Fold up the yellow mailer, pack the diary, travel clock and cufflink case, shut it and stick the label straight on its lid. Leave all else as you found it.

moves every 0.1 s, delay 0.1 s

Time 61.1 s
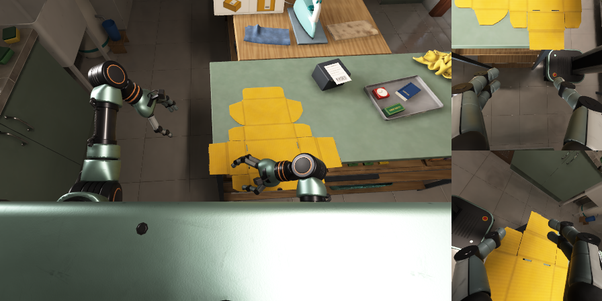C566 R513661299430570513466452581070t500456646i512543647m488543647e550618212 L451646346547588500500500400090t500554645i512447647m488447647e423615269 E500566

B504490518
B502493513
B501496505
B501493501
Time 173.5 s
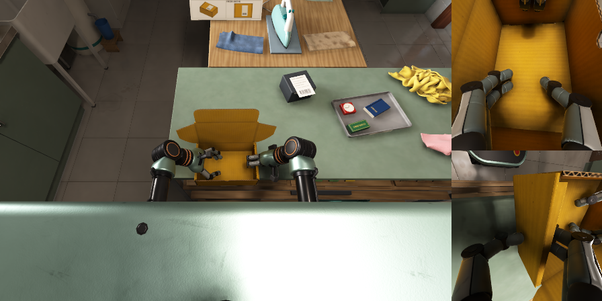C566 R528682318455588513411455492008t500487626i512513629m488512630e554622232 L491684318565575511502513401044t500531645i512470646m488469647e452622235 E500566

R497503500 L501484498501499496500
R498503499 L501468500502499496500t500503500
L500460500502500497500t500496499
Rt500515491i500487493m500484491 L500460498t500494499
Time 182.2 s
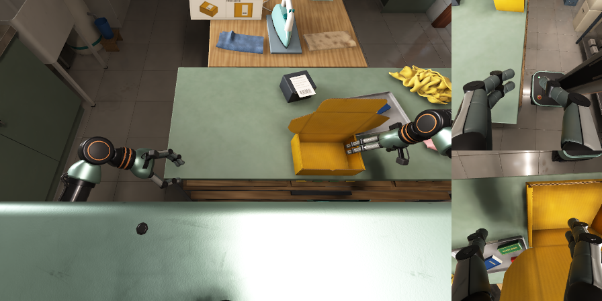C566 R630657323496599515400496499126t500425645i512574647m488574647e630579237 L460650300571571501502500400040t500529646i512472647m488472647e403611222 E500566

hold
hold
B500499500
B501494500
B502484500
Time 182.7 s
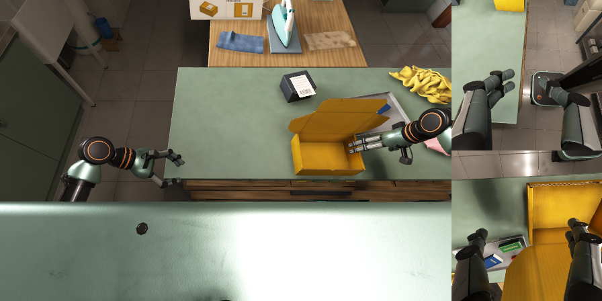C566 R630656323496599515400496499126t500425645i512574647m488574647e631579237 L460650300571570501502500400040t500529646i512472647m488472647e404611222 E500566

B502474500
B503465500
B504457500
B505449500
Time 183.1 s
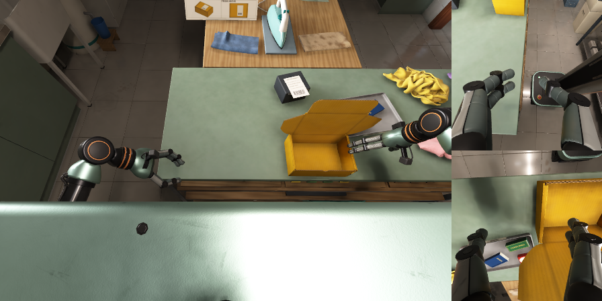C566 R630656323496599515400496499126t500425645i512574647m488574647e634579237 L461650300571570501502500400040t500529646i512472647m488472647e408612222 E500566

R501500499 B506444500
B507439500
B507435500
B507432500
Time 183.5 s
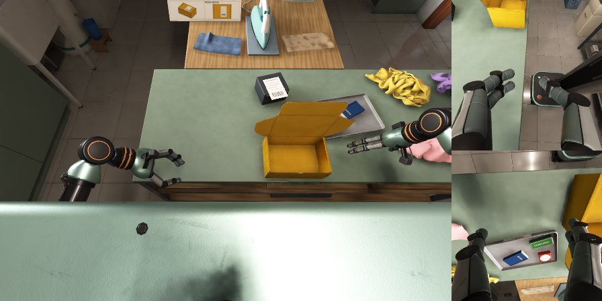C566 R630656323496599515400496499126t500425645i512574647m488574647e635578237 L460650300571570501502500400040t500529646i512472647m488472647e408611222 E500566

B506434500
B506432500
B506437500
B506441500
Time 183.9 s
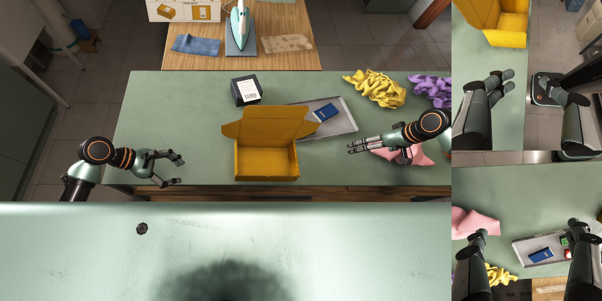C566 R629656323496599515400496499126t500425645i512574647m488574647e633578237 L460650300571571501502500400040t500529646i512472647m488472647e406611222 E500566

B506446500
B505450500
B504459500
B503468500
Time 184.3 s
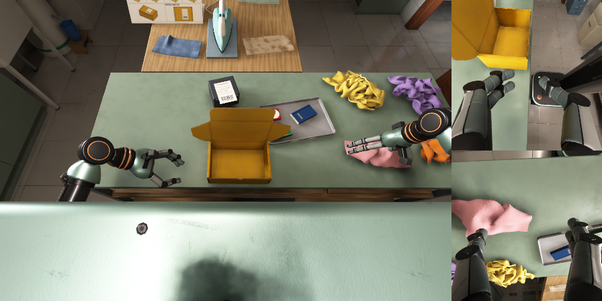C566 R629656323496599515400496499126t500425645i512574647m488574647e632578237 L460650300571571501502500400040t500529646i512472647m488472647e404611221 E500566

B503477500
B502486500
hold
hold
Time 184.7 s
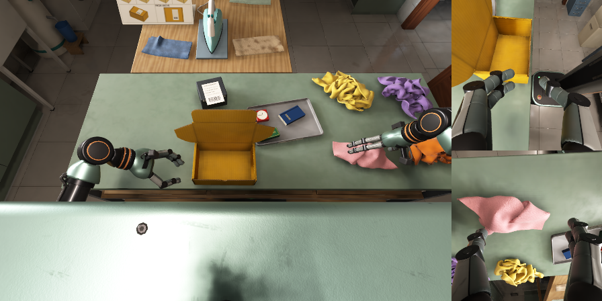C566 R629657323496599515400496499126t500425645i512574647m488574647e629578237 L459650300571571501502500400040t500529646i512472647m488472647e401611221 E500566

hold
hold
hold
hold
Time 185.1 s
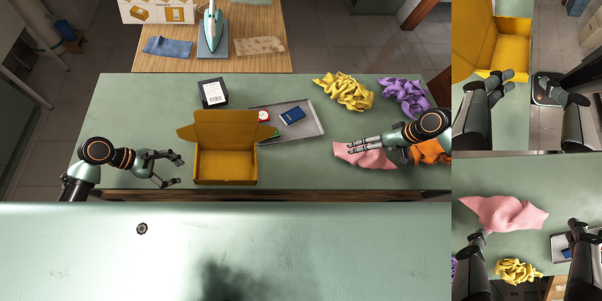C566 R630656323496599515400496499126t500425645i512574647m488574647e631578237 L460650300571570501502500400040t500529646i512472647m488472647e404611222 E500566

hold
hold
hold
R499499499 L499501499
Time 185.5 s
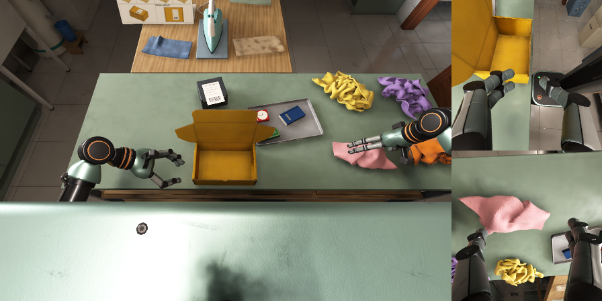C566 R630656323496599515400496499126t500425645i512574647m488574647e630578237 L460650300571571501502500400040t500529646i512472647m488472647e403611221 E500566

R499505499e500506500 L499506499e500506500
R500513499e500514500 L500512499e499514500
R500516499e501517500 L500515499e499517500
R499513499e501514500 L499514499e499515500
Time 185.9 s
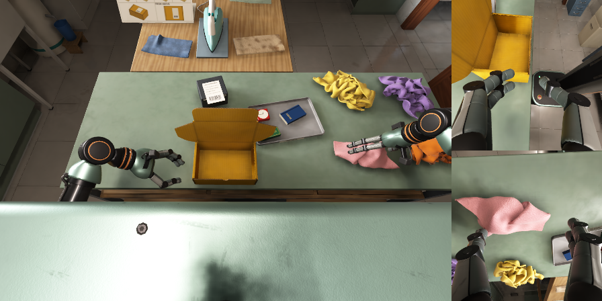C566 R630657323496599515400496499126t500425645i512574647m488574647e630580237 L460650300571571501502500400040t500529646i512472647m488472647e404613222 E500566

R499506499e501508500 L499508499e499508500
hold
hold
hold
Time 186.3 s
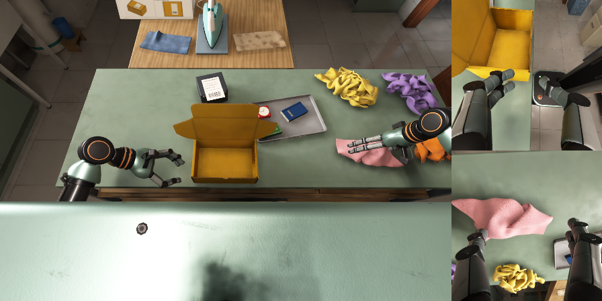C566 R630656323496599515400496499126t500425645i512574647m488574647e631578237 L460650300571570501502500400040t500529646i512472647m488472647e403611221 E500566

hold
R491501507499504500500t500503500i500497500m500497500
R482502515498509501500t500512500i500489500m500489500 L499499499
R473503523498514501500t500512500i500488500m500488500
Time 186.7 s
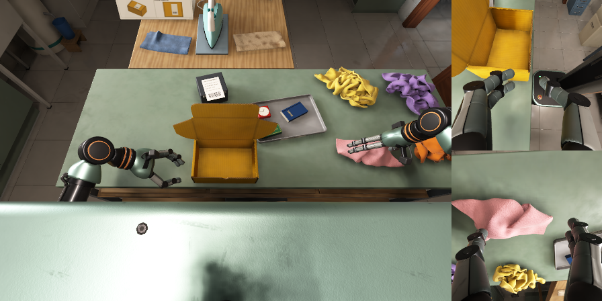C566 R627657325496599514400495504126t500427645i512572647m488572647e626586240 L460650300571571501502500400040t500529646i512472647m488472647e403612222 E500566

R467504528498517501500t500511500i500489500m500489500
R462505533497519501500t500508500i500489500m500489500
R460505535496520501500t500506500i500489500m500489500
R460505536497521501500t500505500i500489500m500489500
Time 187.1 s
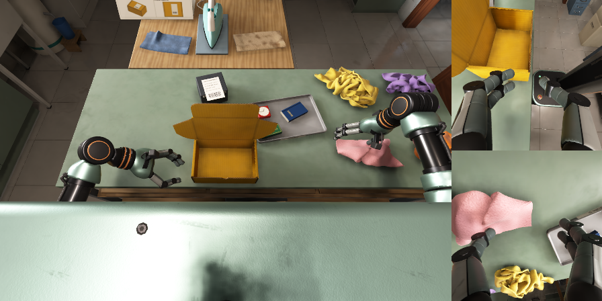C566 R613659338497599511405494530100t500440646i512557647m488557647e606605255 L460650300571571501502500400040t500529646i512472647m488472647e403611222 E500566

R460505535497520501500t500505500i500496500m500496500
R459505535497521501500t500507500i500496500m500496500
R460505535497521500500t500508500i500497500m500497500
R461505534497520499500t500504501i500493500m500493500
